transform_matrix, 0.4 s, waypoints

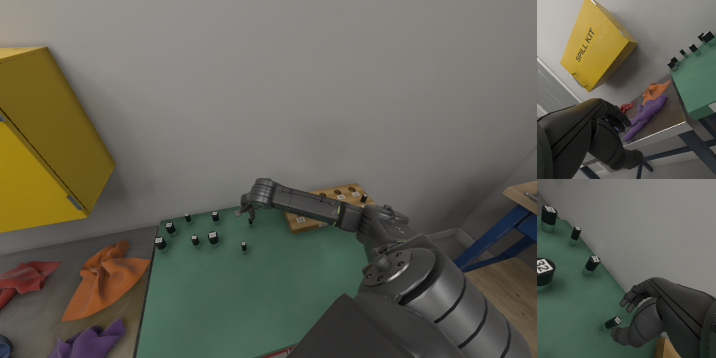R 524 -309 903, 0 1 -100, 97 -23 0, 31, tips 13 17 104, 20 62 106, 5 61 105, -9 34 55, -18 33 50. L 264 259 900, 50 0 -87, -87 0 -50, 39, tips 13 -14 105, 18 -66 105, 3 -65 105, -11 -65 102, -23 -67 92. Base. Head -40 40. Camera 117 -55 1463, 59 -49 -64, -64 -77 0
right matrix: 0.226 0.974 0.000 0.524 0.974 -0.226 0.005 -0.309 0.005 -0.001 -1.000 0.903; gripper: 0.031; thumb: 0.013 0.017 0.104; index: 0.020 0.062 0.106; middle: 0.005 0.061 0.105; ring: -0.009 0.034 0.055; little: -0.018 0.033 0.050
left matrix: -0.004 -0.868 0.496 0.264 -1.000 0.003 -0.001 0.259 -0.001 -0.496 -0.868 0.900; gripper: 0.039; thumb: 0.013 -0.014 0.105; index: 0.018 -0.066 0.105; middle: 0.003 -0.065 0.105; ring: -0.011 -0.065 0.102; little: -0.023 -0.067 0.092
base: 0.000 0.000 0.000
head: -0.698 0.697

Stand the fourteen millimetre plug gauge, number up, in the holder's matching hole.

right matrix: 0.226 0.974 0.000 0.525 0.974 -0.226 0.005 -0.310 0.005 -0.001 -1.000 0.899; gripper: 0.030; thumb: 0.013 0.018 0.104; index: 0.019 0.059 0.106; middle: 0.005 0.060 0.105; little: -0.018 0.033 0.049
left matrix: -0.004 -0.867 0.498 0.265 -1.000 0.003 -0.001 0.259 -0.001 -0.498 -0.867 0.900; thumb: 0.013 -0.013 0.105; middle: 0.003 -0.066 0.105; ring: -0.011 -0.066 0.102
